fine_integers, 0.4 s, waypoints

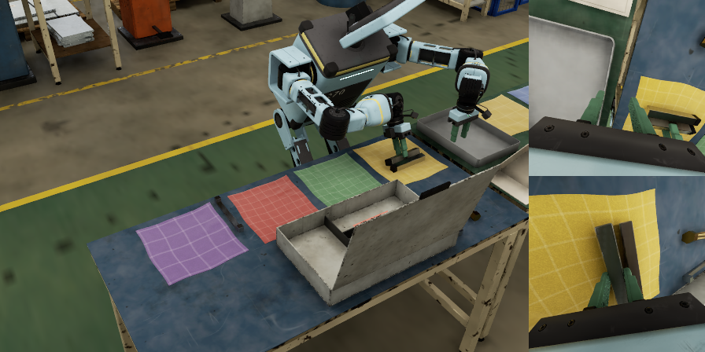R 460 19 32, 47 0 -89, 89 -1 47, 25. L 563 200 106, 0 0 -100, -1 -100 0, 44. Base. Camera 1695 -1349 1272, -68 41 -61, 52 85 -1
46038,1920,3160,19592,19464,4858,2490,56294,20044,10582,-31369,233,-49,4390,0,0,0

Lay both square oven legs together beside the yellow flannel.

46018,1903,3073,19587,19468,4866,4490,56283,20045,10582,-31370,232,-47,4390,-1,-6,0
